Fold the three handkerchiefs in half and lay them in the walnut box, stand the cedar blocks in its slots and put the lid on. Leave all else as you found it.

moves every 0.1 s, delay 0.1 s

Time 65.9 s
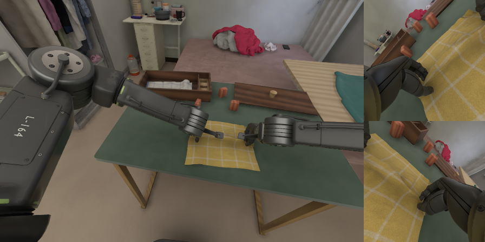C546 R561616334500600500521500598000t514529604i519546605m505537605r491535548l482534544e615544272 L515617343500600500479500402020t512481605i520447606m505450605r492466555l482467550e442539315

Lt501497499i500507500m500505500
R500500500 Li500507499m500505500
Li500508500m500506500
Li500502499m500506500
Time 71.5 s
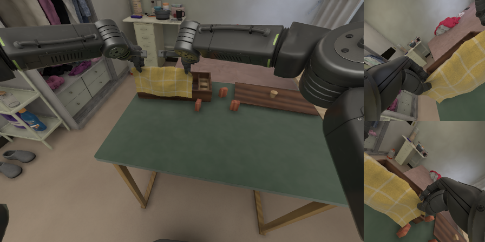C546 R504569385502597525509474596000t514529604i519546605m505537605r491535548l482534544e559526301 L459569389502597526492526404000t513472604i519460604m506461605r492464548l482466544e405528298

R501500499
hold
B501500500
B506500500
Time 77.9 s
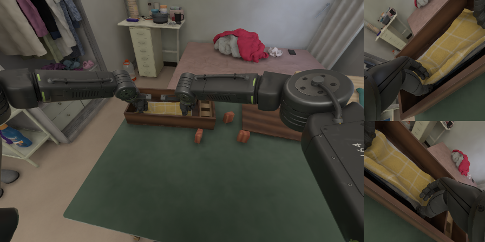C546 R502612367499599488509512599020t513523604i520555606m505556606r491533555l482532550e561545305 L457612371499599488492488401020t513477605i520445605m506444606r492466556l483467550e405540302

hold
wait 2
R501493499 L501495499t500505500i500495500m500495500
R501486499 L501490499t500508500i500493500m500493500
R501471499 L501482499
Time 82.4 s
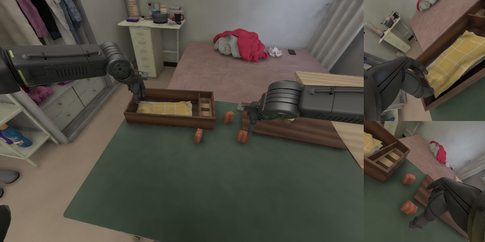C546 R558595339500600500528500596060t513490603i513589604m505536564r491533555l482532550e612534273 L457592371499599488492488401035t513484605i520437605m506437606r492466556l483467550e403532299

hold
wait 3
R500501499t500504501i499496501
R500503499t500512502i499488502
R500504499t500516501i500483501
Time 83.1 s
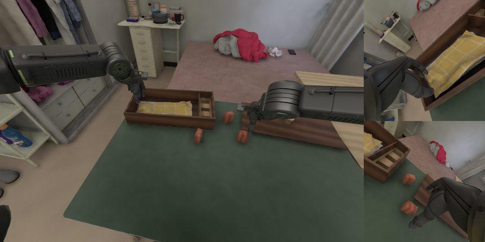C546 R558596339500600500528500596054t513494604i512584605m505537562r491533555l482532550e612534273 L457592371499599488492488401035t513484605i520437605m506437606r492466556l483467550e403532299

R500505499t500513500i500486500
R500505499500499500500t500510500i500489500
R500505499t500507500
R500505499t500507500i500494500
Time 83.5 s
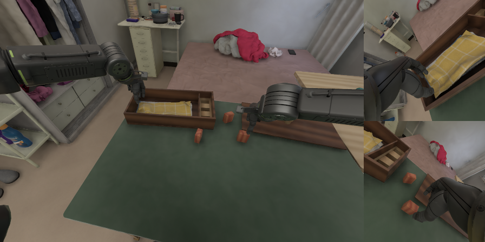C546 R558597339500600500527500596031t513509605i512568605m505537562r491533555l482532550e612535273 L457592371499599488492488401035t513484605i520437605m506437606r492466556l483467550e403532299

R500505500i500495500
R500505500t500503500
R500505500t500503500
R500505499t500504500i500495500
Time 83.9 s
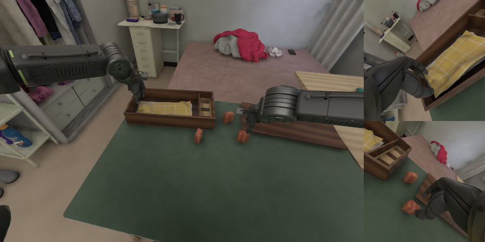C546 R558599339500600500527500596024t513514605i512563605m505537562r491533555l482532550e612535274 L457592371499599488492488401035t513484605i520437605m506437606r492466556l483467550e403532299

R500505499t500501500i500499500
R500505499t500501500
R500505499i500502500
R500509499
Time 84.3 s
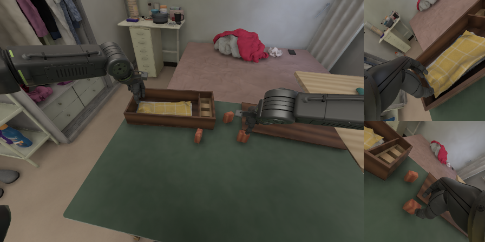C546 R558601339500600500527500596021t513516605i513562605m505537562r491533555l482532550e612536274 L457592371499599488492488401035t513484605i520437605m506437606r492466556l483467550e403532299

R500513499
R500517499
R500518499
R500514500
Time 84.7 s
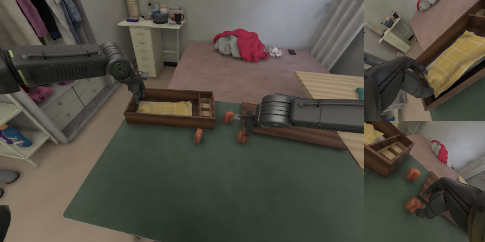C546 R558605339500600500527500596022t513516605i513563605m505537562r491533555l482532550e612539275 L457592371499599488492488401035t513484605i520437605m506437606r492466556l483467550e403532299

hold
hold
Rt500503500i500497500
Rt500505500i500495500
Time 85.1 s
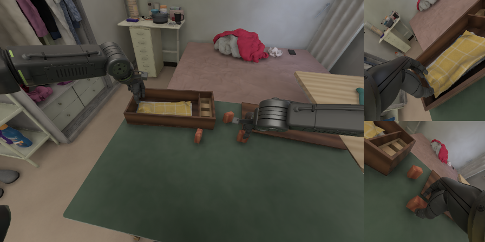C546 R558608340500600500527500596021t513516605i513562605m505537562r491533555l482532550e612540276 L457592371499599488492488401035t513484605i520437605m506437606r492466556l483467550e403532299

Rt500505500i500495500
Rt500505500i500495500
Rt500504500i500495500
Rt500504500i500495500
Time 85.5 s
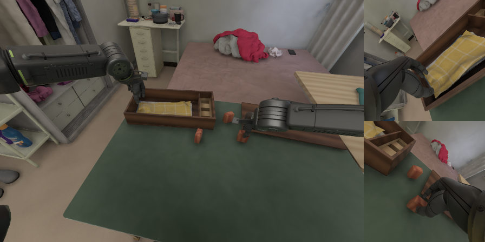C546 R558608340500600500527500596012t513522605i513556605m505537562r491533555l482532550e612540276 L457592371499599488492488401035t513484605i520437605m506437606r492466556l483467550e403532299

Rt499504500i500495500
Rt500504500i501494500
Rt501505498i501495498
Rt501510497i501490496m500500497r500501498l501500498
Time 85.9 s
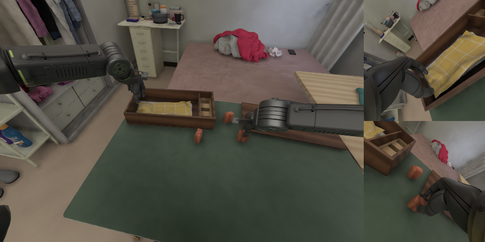C546 R558608340500600500527500596008t513524605i513553606m505537562r491533555l482532550e612540276 L457592371499599488492488401035t513484605i520437605m506437606r492466556l483467550e403532299

Rt501515495i502486494r500500497
hold
Rt501515495m500500497r500500498l501500498
Ri502487496r500500498
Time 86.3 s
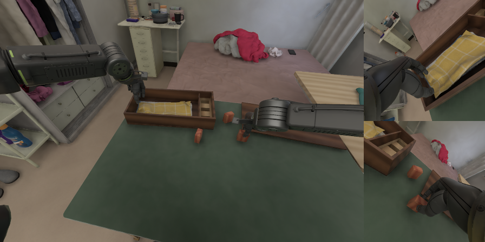C546 R558608340500600500527500596007t513525604i513552605m505537559r492534552l483533548e612540276 L457592371499599488492488401035t513484605i520437605m506437606r492466556l483467550e403532299

Rm500500497r500500498l500500498
hold
Ri502485495m500500498r500500498l500500498
R500498499
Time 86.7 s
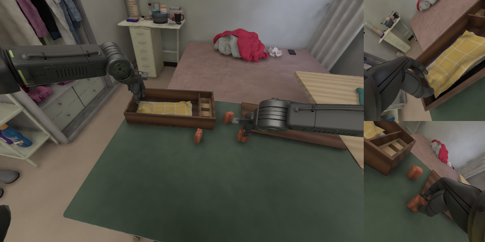C546 R558608340500600500527500596007t513526604i513553605m505537556r492533550l482533546e612540276 L457592371499599488492488401035t513484605i520437605m506437606r492466556l483467550e403532299

R500493499t501513496m500500498r500501498l500501498
R500486499e499491498
R500472499e500485495
R499459500m500501498r500501499l500501499e500480493
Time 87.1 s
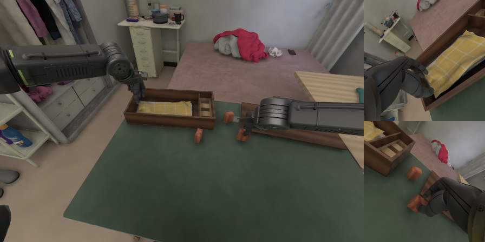C546 R558604340500600500527500596007t513525604i513553605m505537554r492534548l482534544e612538275 L457592371499599488492488401035t513484605i520437605m506437606r492466556l483467550e403532299

R496448505500499500500e497478495
R491445514500498500500e490476502
R481457529500496500500e478479517
R472473543500495500500r500501499l500501500
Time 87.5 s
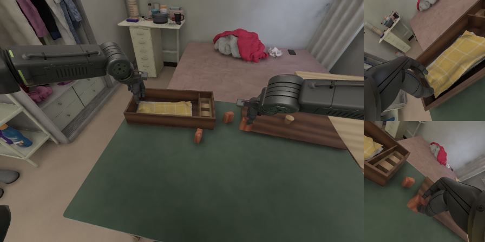C546 R556589343500600500525500597007t513525604i513553605m505538553r492535548l482534543e610531275 L457592371499599488492488401035t513484605i520437605m506437606r492466556l483467550e403532299

R466489554500494500500
R463497559501494500500
R462501561501494500500
R462502560501494500500e448509541
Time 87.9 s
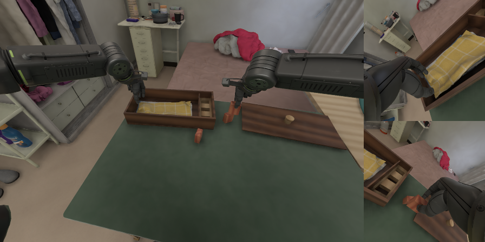C546 R545586360500600499519501598007t513525604i513553605m505538552r492536547l482535543e597530287 L457592371499599488492488401035t513484605i520437605m506437606r492466556l483467550e403532299

R462502561501494500500e444512539
R462502560501494500500e441516536
R464503557502494500500e441520532
R467503551502494500500e442521527
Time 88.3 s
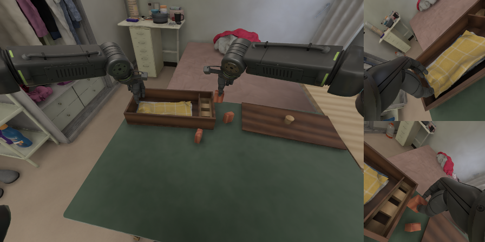C546 R534587379500600498513502599007t513525604i513553605m505538552r492536547l482535543e580533298 L457592371499599488492488401035t513484605i520437605m506437606r492466556l483467550e403532299

R475502540
R482502528502497500500
R490501516
R496501508501499500500
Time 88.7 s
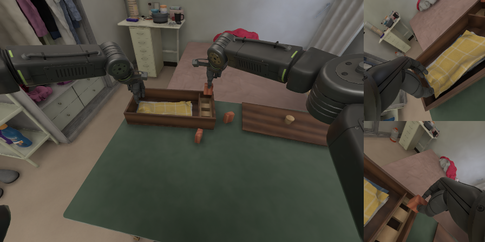C546 R527588390500600499509501600007t513525604i513553605m505538552r492536547l482535543e568538303 L457592371499599488492488401035t513484605i520437605m506437606r492466556l483467550e403532299

hold
hold
hold
hold
hold
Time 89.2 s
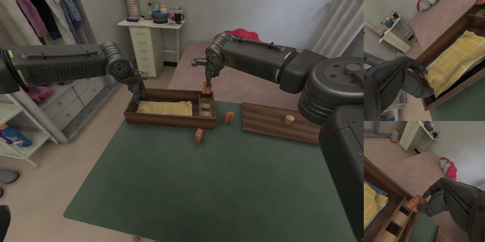C546 R527588391500600500509500600007t513525604i513553605m505538552r492536547l482535543e566539303 L457592371499599488492488401035t513484605i520437605m506437606r492466556l483467550e403532299

hold
R501499498
hold
hold
R501499498
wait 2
R501506498
R501513498
R501523498
